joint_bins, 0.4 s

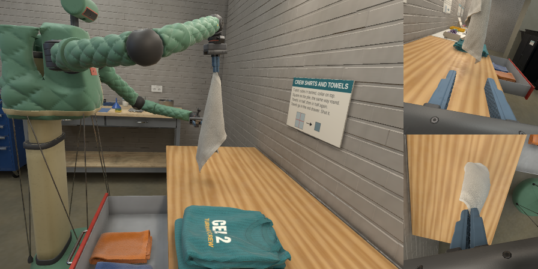R joints 94 47 -73 102 91 -104 -58, 790 -239 1408, 12 0 -99, -91 -39 -11, 2. L joints 35 47 -47 85 145 -62 -94, 790 226 1029, 3 -100 -7, -100 -3 0, 45. Torso joints 871. Base. Camera 542 -1461 1387, 16 96 -24, 99 -14 7

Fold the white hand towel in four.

137 121 120 123 131 132 180 0 128 128 128 128 128 128 128 105 129 128 128 128
